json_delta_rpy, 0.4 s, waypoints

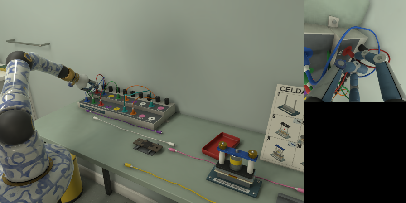R 719 339 90, 77 -13 -62, 61 -11 78, 13, tips 0 22 119, 11 1 141, -11 2 141. Base. Camera -262 -752 626, 75 52 -41, 55 -83 -5

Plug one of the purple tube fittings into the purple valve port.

{"arm": {"position": {"x": -0.2, "y": -0.1, "z": -0.3}, "grip": 0.18, "thumb": {"thumb_x": 0.0, "thumb_y": -0.1, "thumb_z": -1.8}, "index": {"index_x": 6.8, "index_y": 8.1, "index_z": 4.4}, "middle": {"middle_x": -6.0, "middle_y": 7.1, "middle_z": 4.4}}}
